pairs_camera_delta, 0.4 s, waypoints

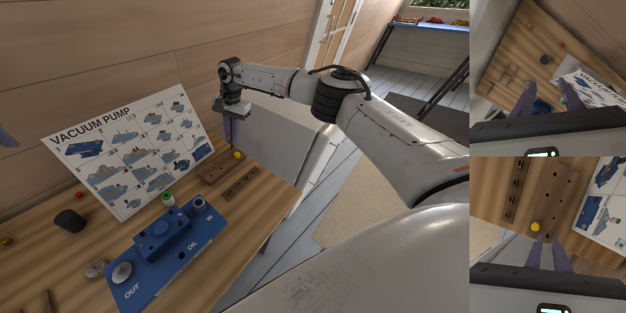R -13 -71 680, 0 69 72, -86 -37 35, 22. L -454 -6 318, 0 70 72, -1 -72 70, 54. Base. Camera 1311, 0 -70 -72

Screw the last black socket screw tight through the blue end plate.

R: position x=+1 y=+19 z=+19 rotation rx=+0.1 ry=+0.1 rz=+0.1 | L: position x=+0 y=+0 z=+0 | base forward=+0 left=+0 turn_left=+0.0
